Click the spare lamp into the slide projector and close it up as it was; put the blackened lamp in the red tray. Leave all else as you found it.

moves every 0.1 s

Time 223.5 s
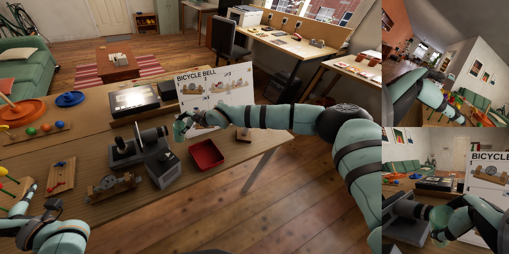C546 R489618358435573481472500596048t513509605i518569605m504570605e582560306 L391595281440509580578529555080t513510603i518411604m503411605e424622191 E494538

R501530499
R500515498
R500504498t502517498i499489499m500493499
hold
R500498499
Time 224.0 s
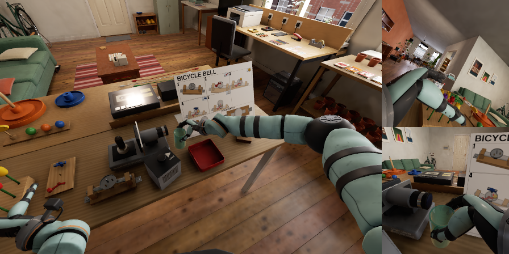C546 R489627358435573481473500596048t513509605i518569605m503569605e581566306 L391595281440509580578529556080t513510603i518411604m503411605e424622191 E494538

hold
hold
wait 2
R499498498
hold
hold
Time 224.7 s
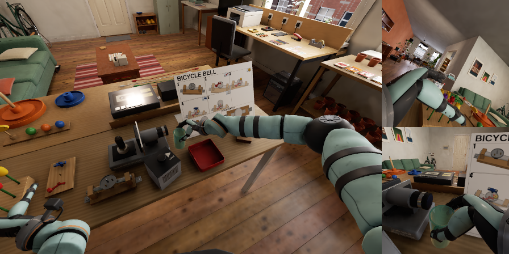C546 R489627358435573481473500596048t514509605i518569605m503569605e580566306 L391595281440509580578529555080t513510603i518411604m503411605e424622191 E494538

hold
R499500498501500499500
R499503498502500498500
R500506498501500498500
R500507498501500499500t500513498i500492499m500495499
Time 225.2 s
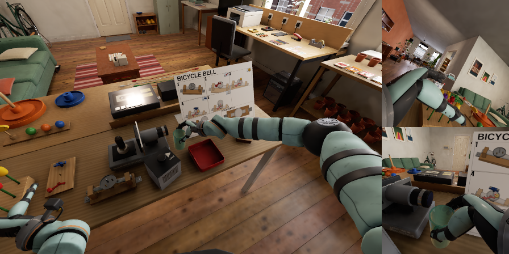C546 R489629358436575482473499596048t514509605i518569605m503569605e580568306 L391595281440509580578529555080t513510603i518411604m503411605e424622191 E494538

R500504498t500504500i500497500m500498500
Rt500499500i500501500m500501500
Rt500499500i500502500m500502500
Rt500499500i500502500m500502500
Rt500498500i500502500m500503500
Rt500495500i500505500m500505500
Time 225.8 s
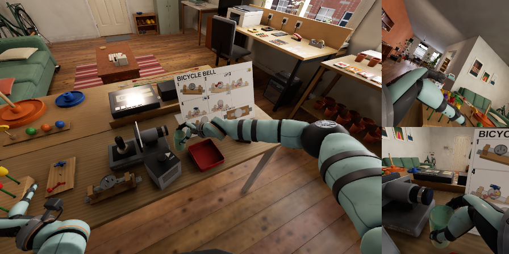C546 R489631358436575483473499596054t514506605i518572605m503572605e580569305 L391595281440509580578529555080t513510603i518411604m503411605e424622191 E494538

Rt500494500i500506500m500506500
Rt499496500
hold
hold
hold
R500485499
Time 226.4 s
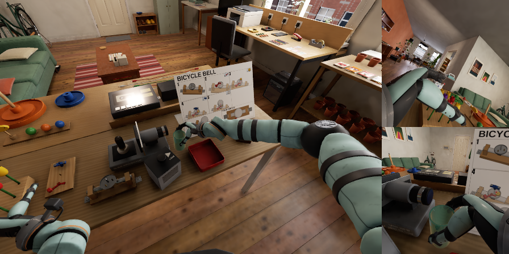C546 R489631358436575483473499596064t513501605i518577605m503577605e580569305 L391595281440509580578529555080t513510603i518411604m503411605e424622191 E494538

R499470499t500503500i500497500m500497500
R497460498t500508500i500492500m500492500
R491455496t500512500i500488500m500488500
R481457494500500499500t500501500i500499500m500499500
R470463491t500507500i500496500m500498500e482479508
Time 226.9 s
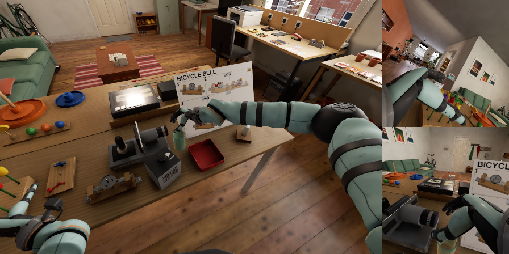C546 R484611357437576483473499596046t513510605i518568605m503569605e581558307 L391595281440509580578529556080t513510603i518411604m503411605e424622191 E494538

R461474489500500499500t500502500i500496500m500496500
R455483488i500495500m500495500
R453489487500500499500i500499500m500499500
R454491487501500498500t500508499i500496499m500498499
R454491487t500501500i500499500m500498500
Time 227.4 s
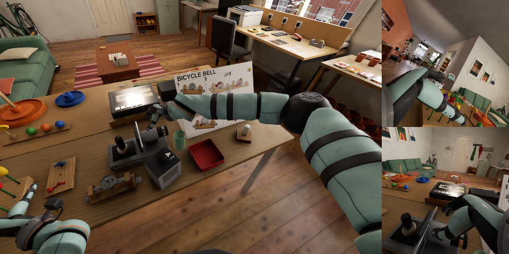C546 R460602350439577483473500596041t513513605i518565605m503567605e563554311 L391595281440509579578529556080t513510603i518411604m503411605e424622191 E494538

R454492487500500499500t500503500i500497500
R458495488500500499500t500499500i500501500
R464499490501500499500
R478508493i500501500
R490514496
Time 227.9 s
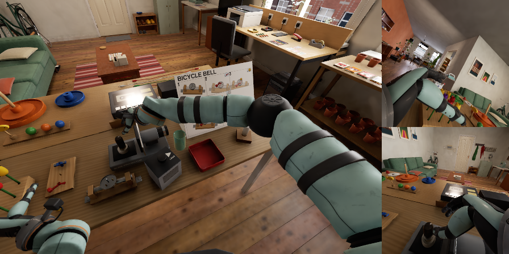C546 R440604345441579483472500596037t513515604i518564605m503564605e543555309 L391596281440509580578529556080t513510603i518411604m503411605e425622191 E494538

R498510499
hold
R502499499
hold
R501499499
hold
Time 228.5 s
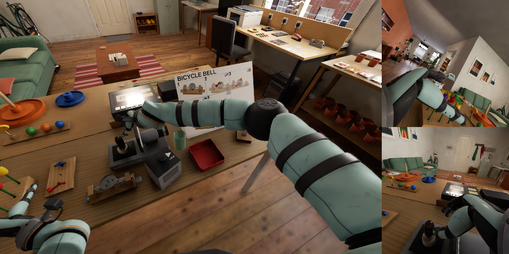C546 R439606345440579483473500596037t513514604i518564605m503564605e542557309 L391596281440509580578529556080t513510603i518411604m503411605e424622191 E494538

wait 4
R502498499
hold
hold
hold
R497507498
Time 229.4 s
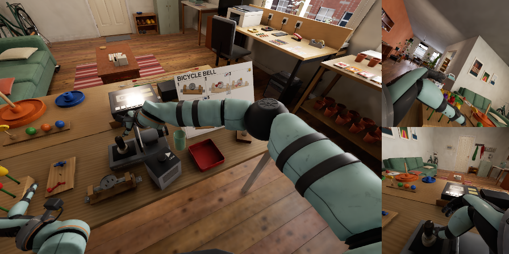C546 R439606345440579483472500596037t513514604i518564605m503564605e542557309 L391596281440509580578529556080t513510603i518411604m503411605e424622191 E494538

R492516496
R488521495
R487522495
R488520495500500499500
R491516496
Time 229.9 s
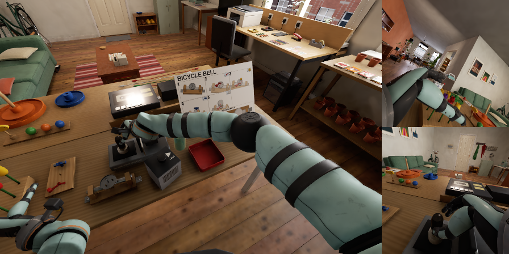C546 R433617343441579483472500596037t513514604i518564605m503564605e534564305 L391596281440509580578529556080t513510603i518411604m503411605e424622191 E494538

R496508497
hold
hold
Rt500502500i500497500m500497500
Rt500505500i500495500m500495500
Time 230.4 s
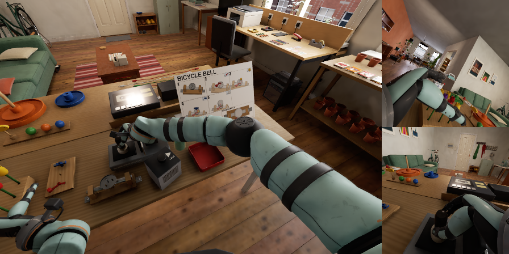C546 R432620343441579483472500596036t513515604i518563605m503563605e532566304 L391596281440509580578529556080t513510603i518411604m503411605e424622191 E494538

Rm500495500
Rt500504500i500495500m500494500
Rt500504500i500495500m500495500
Ri500495500m500494500
Rt500504500i499500500m500494500
Rt500507499i500495499m500497499
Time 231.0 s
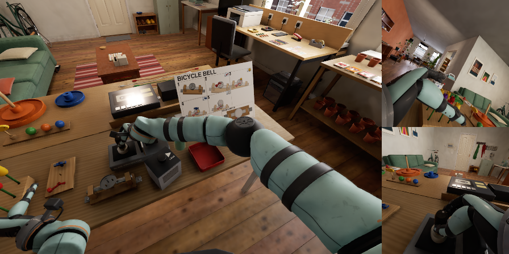C546 R432620343441579483472500596024t513520605i518558606m503556606e532566304 L391596281440509580578529555080t513510603i518411604m503411605e424622191 E494538

Rt502522492i499485495m501493496
Rt504535484i499475490m501488494
Rt505538480i499474488m501486493
Rt505538480i500472487m500484493
Ri502472488
hold
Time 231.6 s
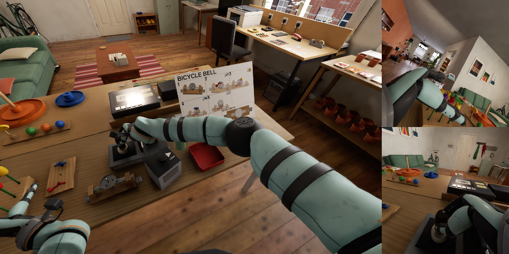C546 R431620343441579483472500596020t513523604i517556605m502555605e532566304 L391596281440509580578529556080t513510603i518411604m503411605e424622191 E494538

hold
R502478499
R502461499
R502469498
R502488498
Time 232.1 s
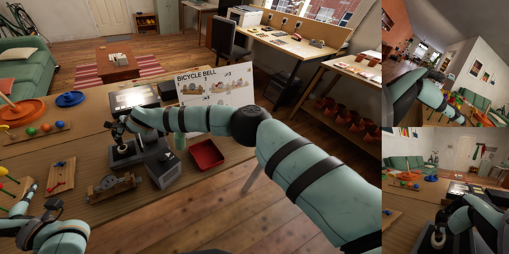C546 R431609342441579483472500596020t514523604i516556605m501554605e534559306 L391595281440509580578529556080t513510603i518411604m503411605e424622191 E494538

Rm503486494
hold
hold
hold
R501484499t502532485i500477491m501487495
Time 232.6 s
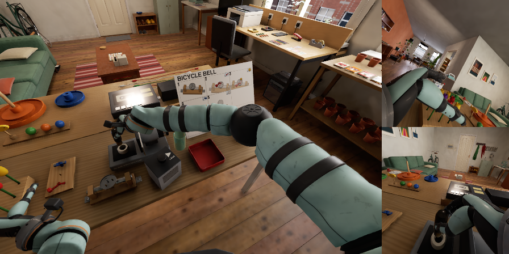C546 R432608342441579483472500596020t514523604i516556605m503555605e534559306 L391596281440509580578529555080t513510603i518411604m503411605e424622191 E494538

R502469499t501526490i501481493m500490496
R508460498t500522492i501484495m500491497
R517457499t499519494i503485496m500493498
R531467499t499517495i500487496m501494498
R543483499t500515496i500489497
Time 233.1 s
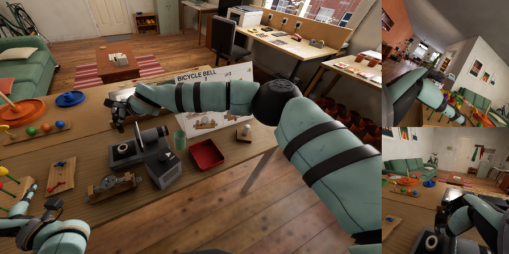C546 R441590343441579483473500596021t512522604i518556605m503555606e543546310 L392596281440509580578529555080t513510603i518411604m503411605e425622191 E494538

R549499499t501515496i499490497
R550510499501500499500t502514496i499491497m500494498
R550515499m500495498
R549516499t502513497i499492498
R549517498t502513497
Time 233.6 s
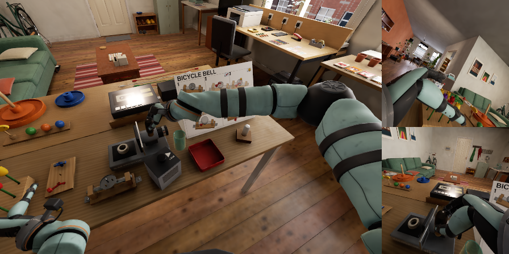C546 R467596343441580485473499596022t512521604i518556605m503555605e568547310 L391595281440509580578529555080t513510603i518411604m503411605e424622191 E494538

R550517498500499499500
R550516499
R549516499500500499500t502513497
R548517499
R548516499
